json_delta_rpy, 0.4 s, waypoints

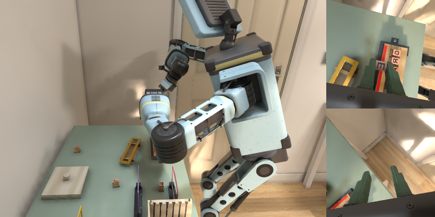R 411 -105 168, 51 -13 -85, -25 -97 0, 38. L 404 108 108, 13 -49 -86, -97 -25 0, 19. Base. Camera 199 1078 651, 14 -90 -42, -98 -17 4

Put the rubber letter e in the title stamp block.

{"right": {"position": {"x": 0.2, "y": -0.2, "z": 0.1}, "rotation": {"roll": -0.7, "pitch": -0.3, "yaw": 0.0}}, "left": {"position": {"x": -50.6, "y": 34.4, "z": -24.9}, "rotation": {"roll": 0.0, "pitch": 0.4, "yaw": 0.2}, "grip": 0.08}, "base": {"forward": -0.1, "left": 0.1, "turn_left": 0.0}}
